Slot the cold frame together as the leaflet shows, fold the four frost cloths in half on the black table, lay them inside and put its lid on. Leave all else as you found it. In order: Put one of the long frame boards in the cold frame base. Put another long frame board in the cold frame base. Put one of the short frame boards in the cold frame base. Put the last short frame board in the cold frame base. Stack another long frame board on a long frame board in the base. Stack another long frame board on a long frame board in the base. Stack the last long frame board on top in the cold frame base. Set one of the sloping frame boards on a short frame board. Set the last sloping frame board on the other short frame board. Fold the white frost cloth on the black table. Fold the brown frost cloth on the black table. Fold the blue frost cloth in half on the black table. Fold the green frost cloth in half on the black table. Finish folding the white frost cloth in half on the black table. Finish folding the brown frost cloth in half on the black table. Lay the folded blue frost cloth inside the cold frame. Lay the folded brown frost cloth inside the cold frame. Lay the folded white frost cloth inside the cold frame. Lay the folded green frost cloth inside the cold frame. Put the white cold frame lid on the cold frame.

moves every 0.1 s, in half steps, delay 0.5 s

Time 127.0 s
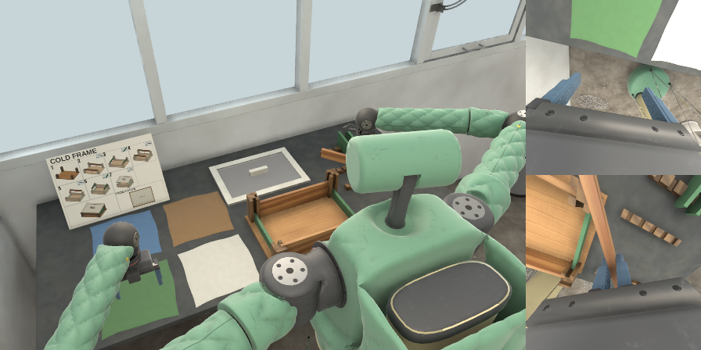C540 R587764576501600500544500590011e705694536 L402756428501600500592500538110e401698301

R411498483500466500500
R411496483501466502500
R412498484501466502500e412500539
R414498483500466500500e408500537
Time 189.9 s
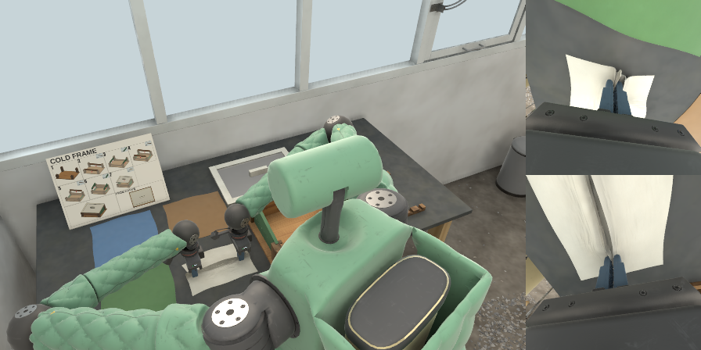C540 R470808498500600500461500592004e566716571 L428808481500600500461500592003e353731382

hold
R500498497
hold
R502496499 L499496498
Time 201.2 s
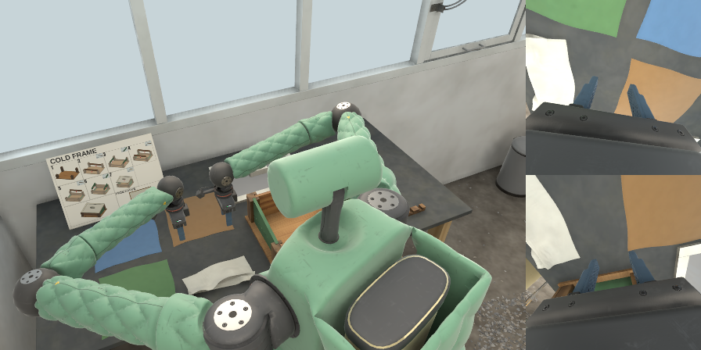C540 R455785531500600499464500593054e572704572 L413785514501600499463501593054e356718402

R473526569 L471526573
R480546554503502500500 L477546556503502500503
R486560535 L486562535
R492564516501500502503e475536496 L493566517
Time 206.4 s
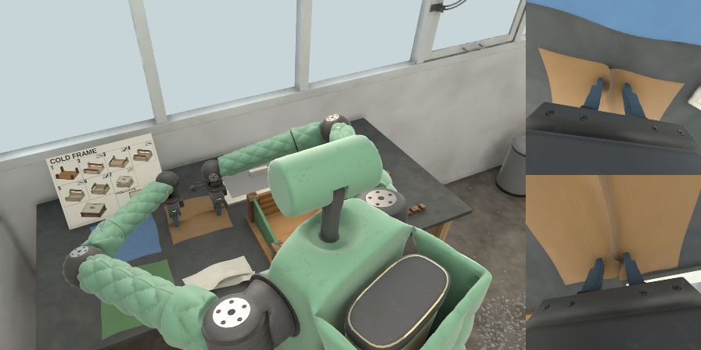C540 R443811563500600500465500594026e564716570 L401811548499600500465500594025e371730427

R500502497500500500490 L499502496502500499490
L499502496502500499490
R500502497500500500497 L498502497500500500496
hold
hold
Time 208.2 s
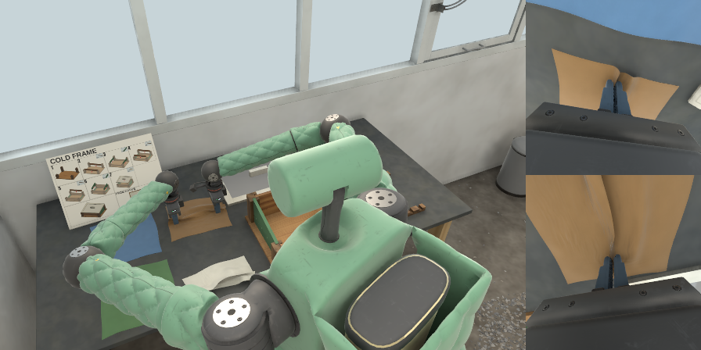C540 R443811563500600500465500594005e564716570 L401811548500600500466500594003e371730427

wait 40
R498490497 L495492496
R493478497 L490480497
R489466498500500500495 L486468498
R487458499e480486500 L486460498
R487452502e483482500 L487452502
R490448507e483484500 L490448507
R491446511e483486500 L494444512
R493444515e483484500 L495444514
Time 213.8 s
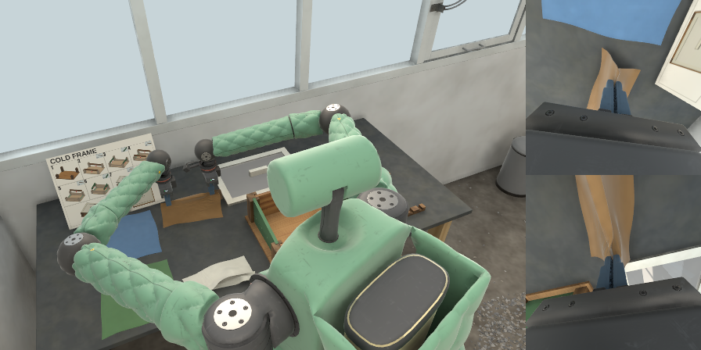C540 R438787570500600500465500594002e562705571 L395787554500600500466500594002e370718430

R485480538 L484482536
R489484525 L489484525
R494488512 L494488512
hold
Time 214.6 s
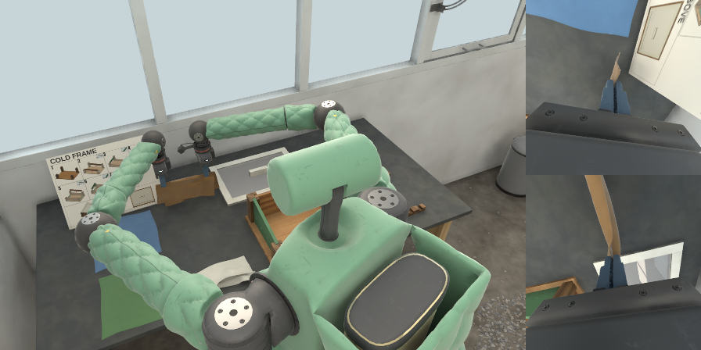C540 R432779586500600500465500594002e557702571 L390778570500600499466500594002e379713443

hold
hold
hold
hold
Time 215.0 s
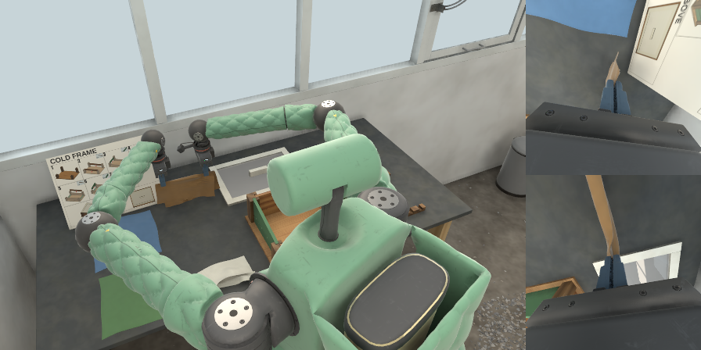C540 R432778586500600500465500594002e557702571 L389778570500600500466500594002e379713443

hold
hold
hold
hold
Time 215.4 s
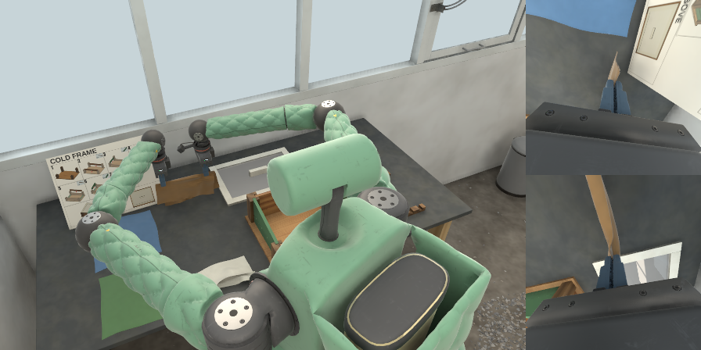C540 R432778586500600500465500594002e557702571 L390778570500600500466500594002e379713443

hold
hold
hold
hold
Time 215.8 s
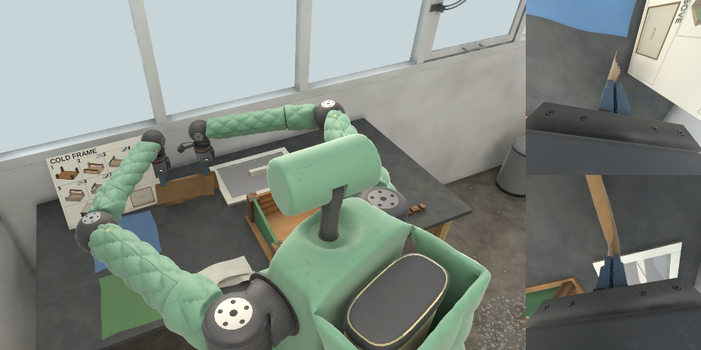C540 R432778586500600500465500594002e557702571 L389778570500600500466500594002e379713443

hold
hold
hold
hold
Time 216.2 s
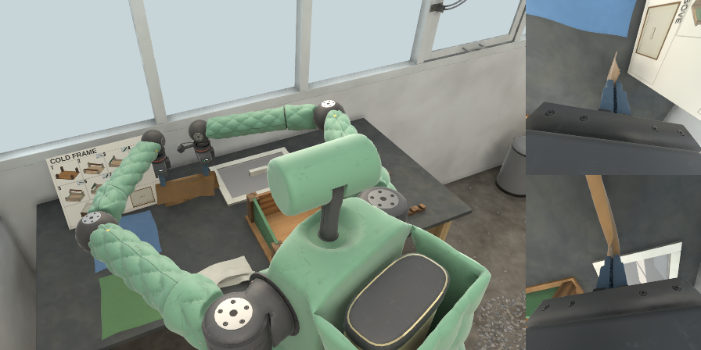C540 R432778586500600500465500594002e557702571 L390778570500600500466500594002e379713443

hold
hold
R496508495 L498508494
R493520490 L496520491
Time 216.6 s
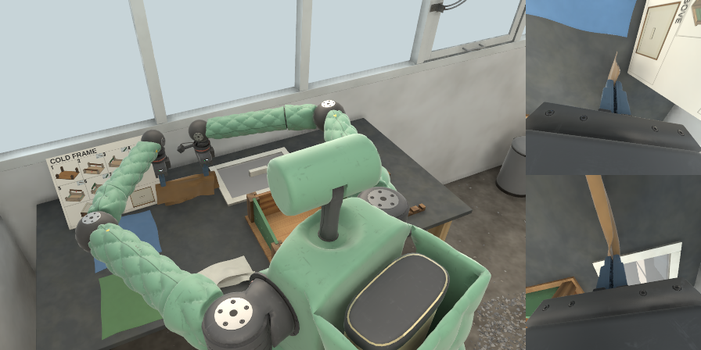C540 R432778586500600500465500594002e557702571 L390778570500600500466500594002e379713443

R492530486 L492532486
R494534482e472520496 L492534481503500500500
R500532476504500502500e480516497 L498532474506500501500
R505522466508500504500e489516498 L505524466508500501500
R511514460510500503500 L512512462510500503500
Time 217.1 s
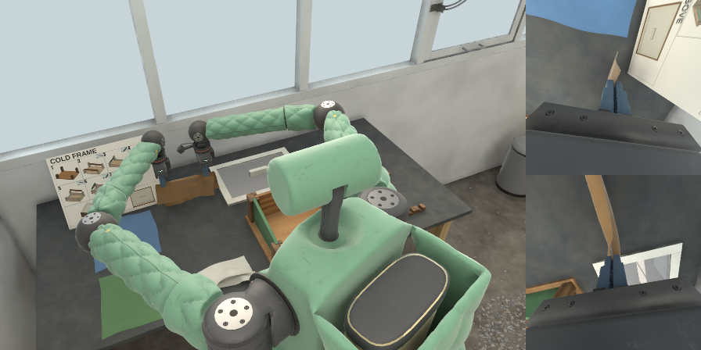C540 R431781585500600500465500594002e556703571 L389780570500600500466500594002e379714443

R513510461511500505500 L515510459511500505500
R515512459511500505500 L515514459511500505500
R515512462511500505500 L515514462511500505500
R512516462512500503500 L513516463512500503500
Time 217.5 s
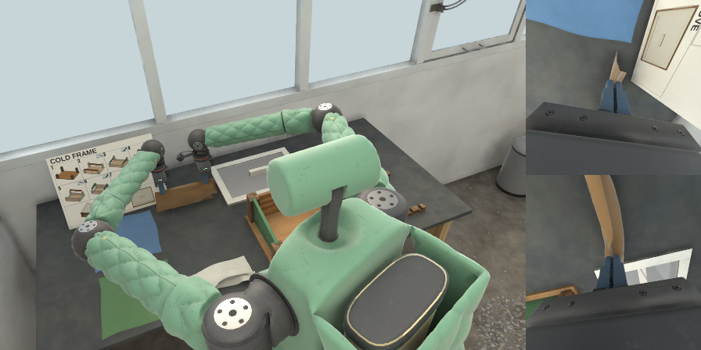C540 R431787582499600502465498594002e555704571 L388787566499600502466498594002e376717439

R513516463514500505500 L513516463514500505500
R513516463514500505500 L513516463515500504500
R514516465515500507500 L514516465515500504500
R513518466516500505500e489512498 L510518466514500505500
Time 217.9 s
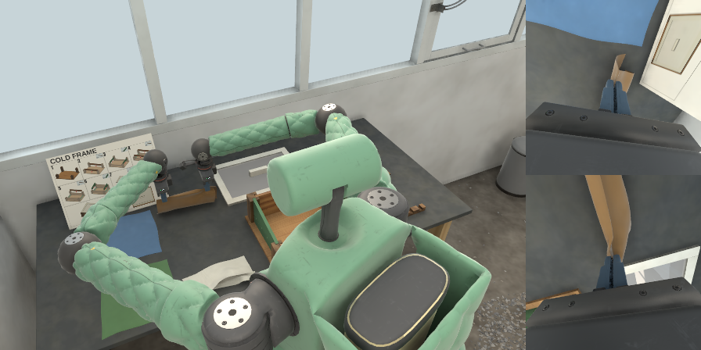C540 R434791573496599510465489593002e560706571 L392791558496599511466488593002e369720428

R513522466516500505500e486512498 L513520466514500505500
R511520467514500505500e486512498 L511520467515500507500
R511520467514500505500 L511520467516500505500
R511518467514500505500 L511518470515500504500
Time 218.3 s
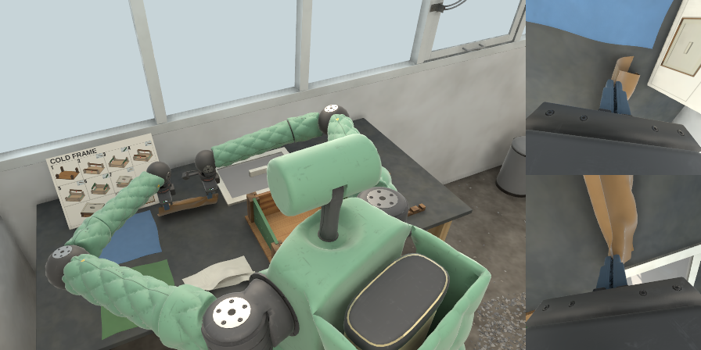C540 R436794566492598520466478592002e562707571 L394794551493597521466478591002e364722418

R511518467514500505500 L511518470514500505500
R511516470514500505500 L511516470514500505500
R510516473514500505500 L511518470514500505500
R510516473514500505500 L511518470512500503500
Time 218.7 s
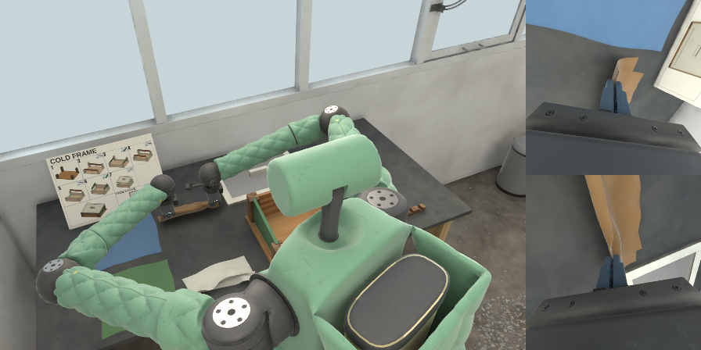C540 R439799560488595530467467589002e562708571 L396799544488594531467467589002e360726409

R510514473512500503500 L510514473511500505500
R508514474510500503500 L508512477511500505500
R506510481510500503500 L509510481510500503500
R505504489 L506506488
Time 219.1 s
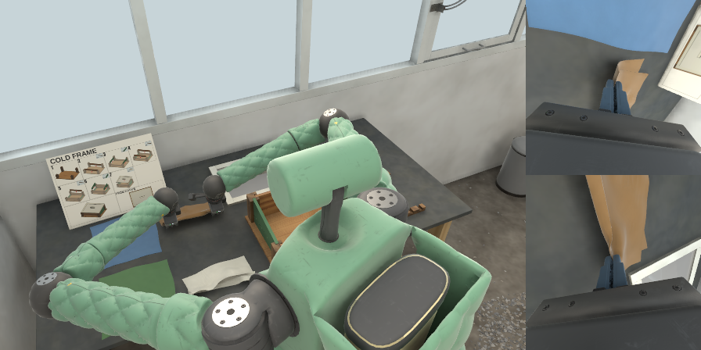C540 R441803554485591539468458585002e562711571 L398803538485590540468457585002e358730402

hold
hold
hold
hold
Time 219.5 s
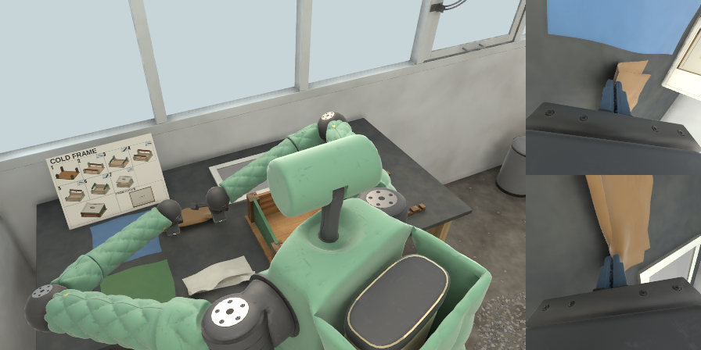C540 R442807549483587546470451582002e560714570 L400807534483587547470450581002e357733396

R500496497500500500518 L500496497500500500518
R500494497500500500521 L500492497500500500521
R503486493e490494500 L501486494
R505476489500500500505 L502478489500500500505e498488504
R505466486 L504468485498500501500
R507464485496502498500 L505462484497500500500
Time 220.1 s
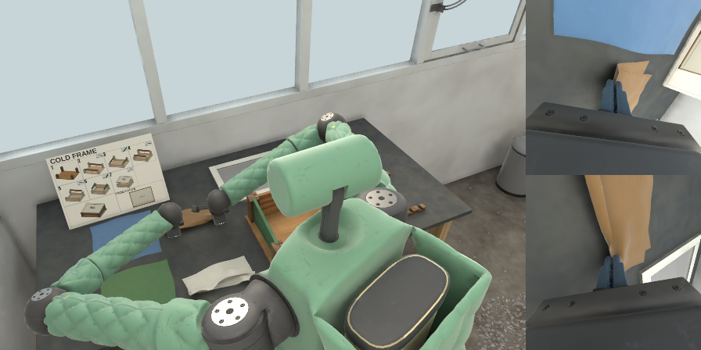C540 R442807549483587547470450581010e560714570 L400807533483587547470450581008e357734395

R505466486489500495500 L508466487489500495500
R504470492484500495500 L504470492483500493500
R502476499480500492500 L502474499480500492500
R500480500480500492500 L502480499480500492500
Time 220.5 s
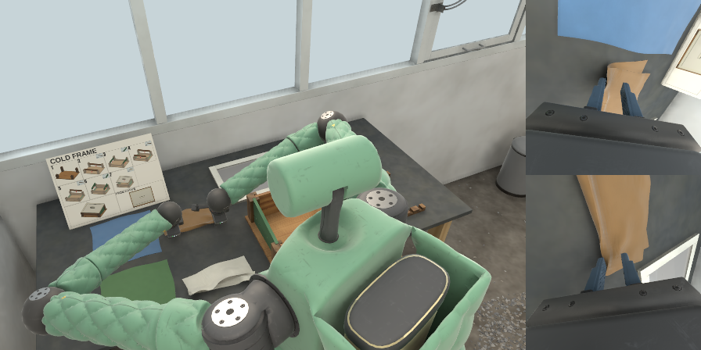C540 R443803547483587547470450581028e561712571 L400803532483587547470450581028e356731394

R499480498480500492500 L500480500480500492500
R500482497479500491500 L500480500479500491500
R499480498479500491500 L502482499479500491500
R500480500479500491500 L499480498478500494500
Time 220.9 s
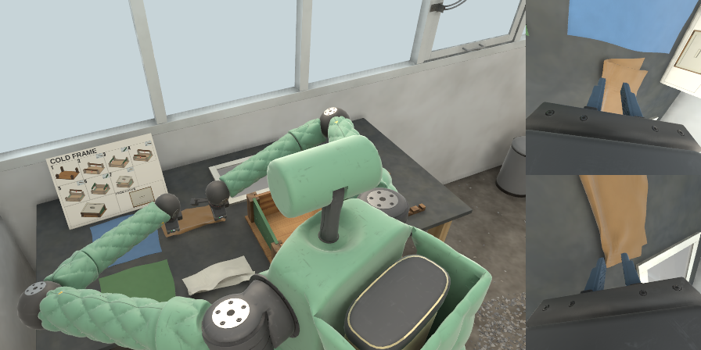C540 R444798546486592537468460586028e563709571 L401797530486592537468460586028e355726397

R500480500480500492500 L499480498478500494500
R502480499480500492500e493496500 L502480499480500492500
R502482499480500492500 L502480499480500492500
R499482498480500492500 L500480500481500491500
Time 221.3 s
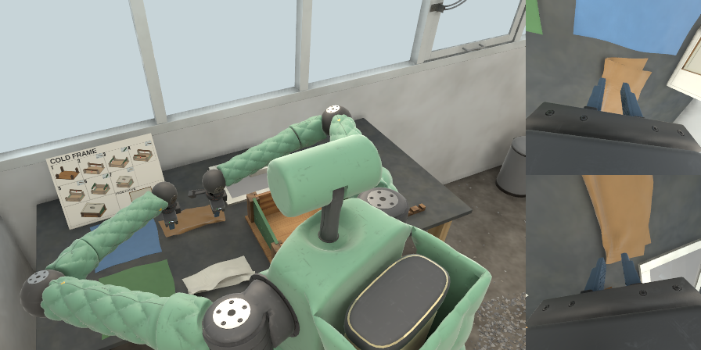C540 R443794546492597523466476591028e564707571 L401794531492597523466475591028e357722403

R499484498486500495500 L500484500485500493500
R500488497490500497500 L499492496490500497500
L501494494
L500494497499500498500
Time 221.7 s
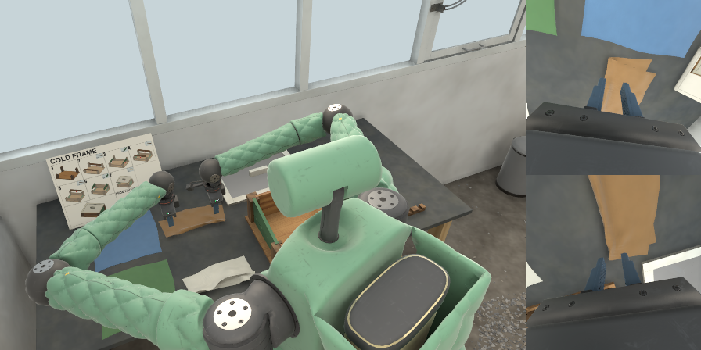C540 R443791546497600508465492593028e565706571 L401791531497600508465491593028e359720409

hold
L499498498500500500500
Le507500513
L500498497
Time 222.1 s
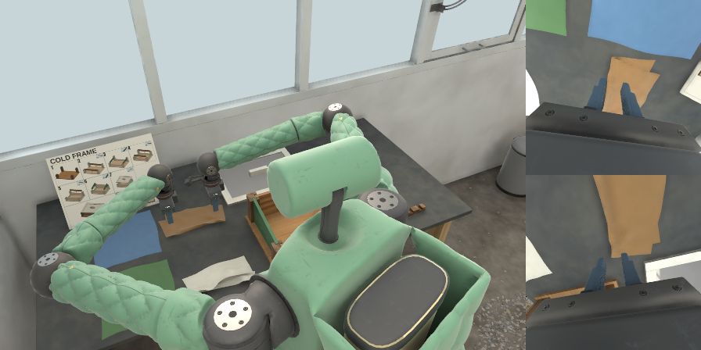C540 R443789547500600500465500594028e565706572 L401789531500600500465499594028e360718412

R492496496500500500503 L494496495500500500503
R481498494 L483498493
R460496489500500500505 L460496489500500500505
R438496486 L438498486
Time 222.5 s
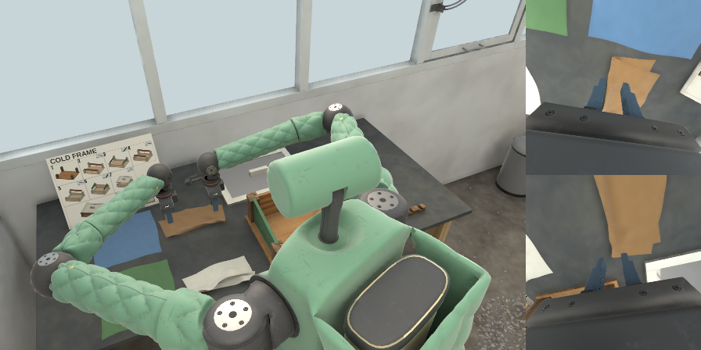C540 R443789547500600500465500594028e565706571 L401789531500600500465500594028e360718412

R418496483500498500504 L417498481500498500504
R406496479e394514480 L406498479
R400498478500498500503e388512475 L402496477501498502503
R399496479e385510470 L399496477
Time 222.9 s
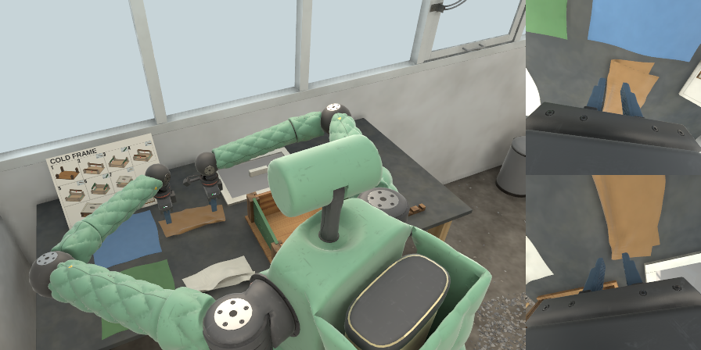C540 R440789546500600500465500594033e561706571 L397789530500600500465500594033e359717410

R399498479501500502503 L399496477500498500503
R400496481501500502500 L400496478
R400498481501498502504 L402496480500498500504
R399496479e392516452 L398496478
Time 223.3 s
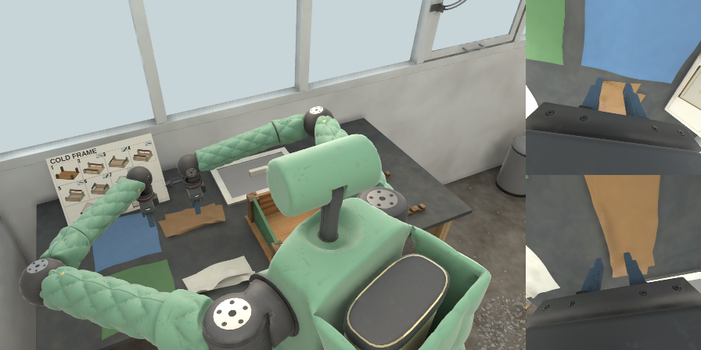C540 R421789543500600499464501593040e542707568 L379789527500600500464500593040e356716403

R402500480501498502503e394514449 L403500479501500502503
R403506481e391522441 L404508480
R421526486e407534444 L421526483501498502500
R440546489 L439544487
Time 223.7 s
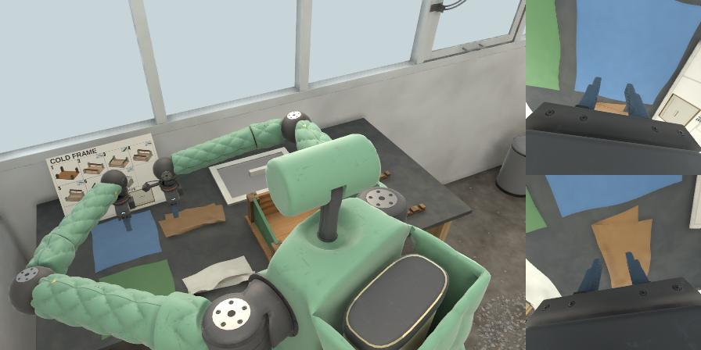C540 R399789539500600500464501593047e522709562 L357789523500600500463500593047e354715397

R464562494 L465564493
R482566498 L483564497
R494558499 L496556498
R502544499 L500542497
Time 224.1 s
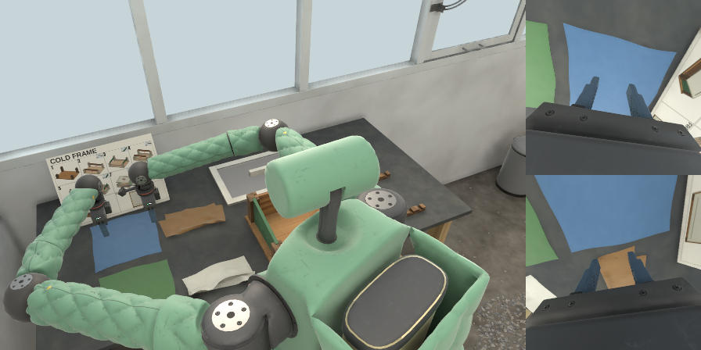C540 R379792536500600500463500593050e503711552 L337791519500600500463500593050e353716394

R504520499e477522482 L503520500
R504506499 L504506499500500500500
R503498498500498500500
hold
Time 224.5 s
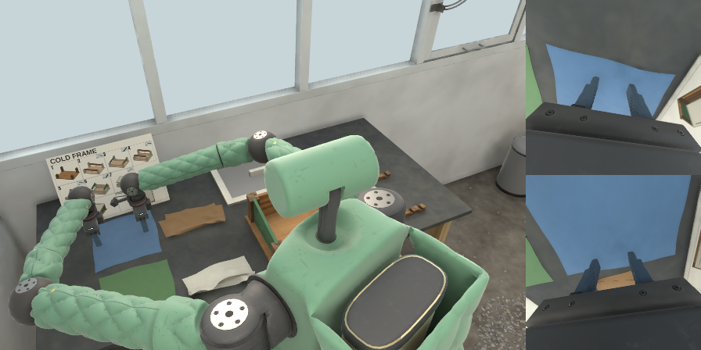C540 R373805535500600500463500593050e497719547 L331805518500600500462500593050e354722395

R503496500500500500500
hold
hold
R502496499 L506496501
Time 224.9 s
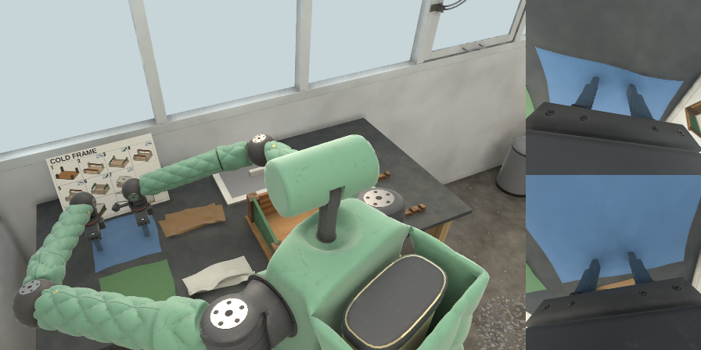C540 R373808535500600500462500593050e496720547 L331808518500600500462500593050e354724395

L507496503
hold
L503496500
hold
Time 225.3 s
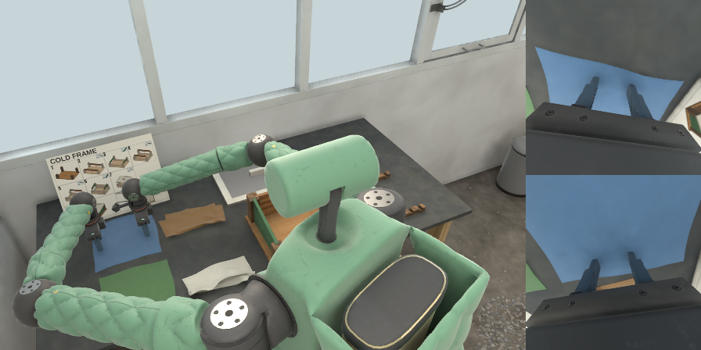C540 R373808535500600500462500593050e496720547 L331808518500600500462500593050e355724395

hold
R503502500 L503500500
R503506500 L503504500
R503508500 L503506500
R503506500 L502506499
R503506500 L502506499
